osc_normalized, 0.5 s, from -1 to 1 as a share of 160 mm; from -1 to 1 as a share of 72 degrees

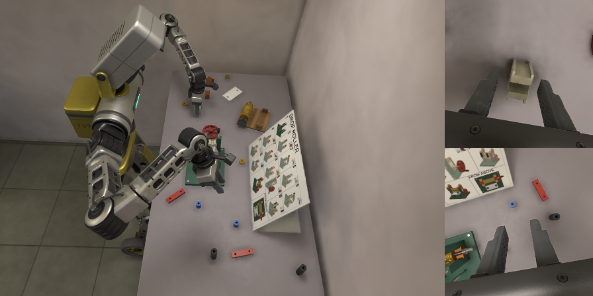R 427 -321 324, 41 -11 -90, -8 -99 9, 29. L 314 276 40, 0 -1 -100, -4 -100 1, 49. Base. Camera 393 -799 1166, 4 59 -80, 100 2 6

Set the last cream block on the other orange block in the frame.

[0.000, 0.000, 0.000, 0.000, 0.000, 0.000, 0.48, 0.000, 0.000, -0.009, 0.005, -0.002, 0.000, 0.83, 0.000, 0.000, 0.000]
